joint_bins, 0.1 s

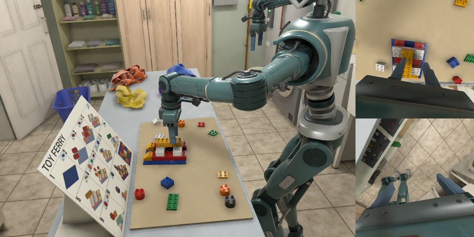R joints -13 117 19 122 -65 80 -142, 346 -333 249, 0 0 -100, 0 -100 0, 110. L joints 94 85 -103 103 -91 81 41, 386 460 103, 0 -1 -100, -38 92 -1, 45. Torso joints 434. Base. Camera -108 1189 644, 48 -74 -47, -85 -52 -5

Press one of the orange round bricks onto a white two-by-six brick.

128 128 128 128 128 128 128 255 126 138 128 135 126 127 112 103 128 128 128 128
